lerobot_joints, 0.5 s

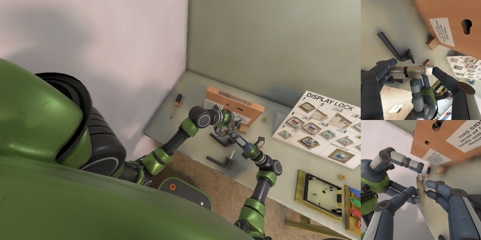R joints 11 -6 86 117 -101 50, 472 -61 143, 42 90 -10, 41 -29 -86, 20, tips 0 -19 145, 12 18 146, -12 18 146. L joints -22 -5 120 35 -52 153, 492 -46 154, 27 -44 -86, 62 -61 50, 73, tips 0 30 145, 12 -55 146, -12 -64 145. Torso joints 637. Base. Camera 91 29 825, 43 22 -88, 46 -89 0
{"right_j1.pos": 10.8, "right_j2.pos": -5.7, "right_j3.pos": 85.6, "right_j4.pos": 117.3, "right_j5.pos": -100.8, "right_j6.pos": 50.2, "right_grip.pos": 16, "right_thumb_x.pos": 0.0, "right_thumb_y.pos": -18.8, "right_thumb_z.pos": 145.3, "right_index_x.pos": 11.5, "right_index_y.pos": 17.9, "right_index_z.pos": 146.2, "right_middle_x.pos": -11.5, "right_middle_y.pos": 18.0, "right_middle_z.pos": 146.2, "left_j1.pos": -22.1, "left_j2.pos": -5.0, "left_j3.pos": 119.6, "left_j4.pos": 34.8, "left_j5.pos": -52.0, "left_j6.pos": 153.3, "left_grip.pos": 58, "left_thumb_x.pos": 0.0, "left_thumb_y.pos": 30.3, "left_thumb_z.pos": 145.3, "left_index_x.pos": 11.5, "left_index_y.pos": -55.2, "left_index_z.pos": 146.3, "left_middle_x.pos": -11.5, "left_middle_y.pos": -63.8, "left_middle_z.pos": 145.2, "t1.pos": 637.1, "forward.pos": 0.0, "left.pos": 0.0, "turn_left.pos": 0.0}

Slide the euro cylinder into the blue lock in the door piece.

{"right_j1.pos": 10.8, "right_j2.pos": -5.7, "right_j3.pos": 85.6, "right_j4.pos": 117.3, "right_j5.pos": -100.8, "right_j6.pos": 50.2, "right_grip.pos": 4, "right_thumb_x.pos": 0.0, "right_thumb_y.pos": -11.2, "right_thumb_z.pos": 145.3, "right_index_x.pos": 11.5, "right_index_y.pos": 10.6, "right_index_z.pos": 146.2, "right_middle_x.pos": -11.5, "right_middle_y.pos": 10.7, "right_middle_z.pos": 146.2, "left_j1.pos": -22.1, "left_j2.pos": -5.0, "left_j3.pos": 119.7, "left_j4.pos": 34.8, "left_j5.pos": -52.1, "left_j6.pos": 153.4, "left_grip.pos": 46, "left_thumb_x.pos": 0.0, "left_thumb_y.pos": 10.7, "left_thumb_z.pos": 139.7, "left_index_x.pos": 11.5, "left_index_y.pos": -54.5, "left_index_z.pos": 146.3, "left_middle_x.pos": -11.5, "left_middle_y.pos": -33.4, "left_middle_z.pos": 146.7, "t1.pos": 637.2, "forward.pos": 0.0, "left.pos": 0.0, "turn_left.pos": 0.0}
